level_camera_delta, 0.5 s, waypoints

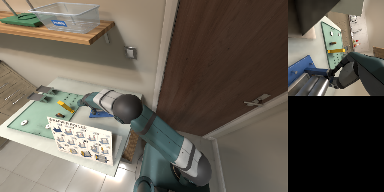R -436 645 410, -4 84 54, -100 0 -8, 6, tips 15 32 123, 15 64 125, 7 44 72. Base. Camera 803, 0 80 60, 100 0 0

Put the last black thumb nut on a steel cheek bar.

R501500501464536504494t502522492i505473489m500500494 B500500500
